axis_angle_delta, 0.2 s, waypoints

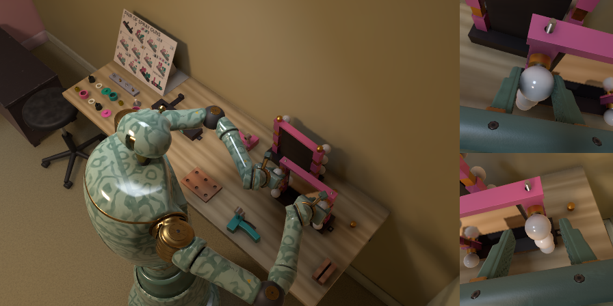R 591 -225 252, 68 29 -67, 39 -92 0, 56. L 531 -13 209, 69 29 -67, 39 -92 0, 38. Base. Camera 26 -815 1641, 21 55 -81, 92 -40 -3

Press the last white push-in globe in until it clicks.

right position: -0.1 0.0 0.0; rotation: -0.51 -0.53 0.68 0.1
left position: -0.2 -0.1 0.0; rotation: -0.50 0.75 0.43 0.1; gripper: 5.2
base: 0.0 0.0 0.0
